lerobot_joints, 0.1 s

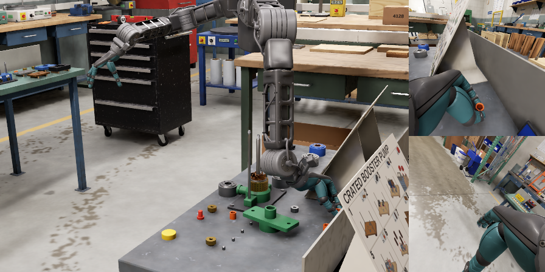R joints 67 44 -79 99 -138 67 -119, 612 -174 208, 0 0 -100, 100 0 0, 96, tips 15 -12 123, 21 106 124, 4 106 125, -13 107 122. L joints 3 92 -92 75 119 -59 -147, -114 686 23, -50 33 -80, 54 84 0, 6, tips 15 -29 124, 16 -56 125, 6 -44 73, -10 -40 65. Torso joints 387. Base. Camera 277 2028 663, -3 -95 -30, -100 4 -2
{"right_j1.pos": 67.4, "right_j2.pos": 44.4, "right_j3.pos": -79.2, "right_j4.pos": 99.1, "right_j5.pos": -138.4, "right_j6.pos": 66.8, "right_j7.pos": -119.0, "right_grip.pos": 100, "right_thumb_x.pos": 14.9, "right_thumb_y.pos": -12.0, "right_thumb_z.pos": 123.1, "right_index_x.pos": 21.1, "right_index_y.pos": 105.6, "right_index_z.pos": 124.2, "right_middle_x.pos": 3.9, "right_middle_y.pos": 106.3, "right_middle_z.pos": 125.3, "right_ring_x.pos": -12.5, "right_ring_y.pos": 106.7, "right_ring_z.pos": 121.6, "left_j1.pos": 3.4, "left_j2.pos": 91.5, "left_j3.pos": -91.6, "left_j4.pos": 74.7, "left_j5.pos": 119.0, "left_j6.pos": -58.8, "left_j7.pos": -146.8, "left_grip.pos": 7, "left_thumb_x.pos": 15.1, "left_thumb_y.pos": -28.6, "left_thumb_z.pos": 124.1, "left_index_x.pos": 16.2, "left_index_y.pos": -56.2, "left_index_z.pos": 125.2, "left_middle_x.pos": 6.3, "left_middle_y.pos": -43.6, "left_middle_z.pos": 72.9, "left_ring_x.pos": -10.2, "left_ring_y.pos": -40.1, "left_ring_z.pos": 65.0, "t1.pos": 386.7, "forward.pos": 0.0, "left.pos": 0.0, "turn_left.pos": 0.0}

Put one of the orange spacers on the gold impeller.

{"right_j1.pos": 67.4, "right_j2.pos": 44.4, "right_j3.pos": -79.2, "right_j4.pos": 99.1, "right_j5.pos": -138.4, "right_j6.pos": 66.7, "right_j7.pos": -119.0, "right_grip.pos": 100, "right_thumb_x.pos": 14.9, "right_thumb_y.pos": -12.0, "right_thumb_z.pos": 123.1, "right_index_x.pos": 21.1, "right_index_y.pos": 105.6, "right_index_z.pos": 124.3, "right_middle_x.pos": 3.9, "right_middle_y.pos": 106.3, "right_middle_z.pos": 125.3, "right_ring_x.pos": -12.6, "right_ring_y.pos": 106.7, "right_ring_z.pos": 121.6, "left_j1.pos": 3.7, "left_j2.pos": 98.2, "left_j3.pos": -90.6, "left_j4.pos": 81.5, "left_j5.pos": 118.1, "left_j6.pos": -59.8, "left_j7.pos": -145.8, "left_grip.pos": 0, "left_thumb_x.pos": 16.0, "left_thumb_y.pos": -41.2, "left_thumb_z.pos": 121.3, "left_index_x.pos": 17.9, "left_index_y.pos": -45.0, "left_index_z.pos": 121.6, "left_middle_x.pos": 6.3, "left_middle_y.pos": -43.6, "left_middle_z.pos": 69.9, "left_ring_x.pos": -10.2, "left_ring_y.pos": -40.1, "left_ring_z.pos": 62.0, "t1.pos": 386.8, "forward.pos": -0.1, "left.pos": -0.2, "turn_left.pos": 0.0}
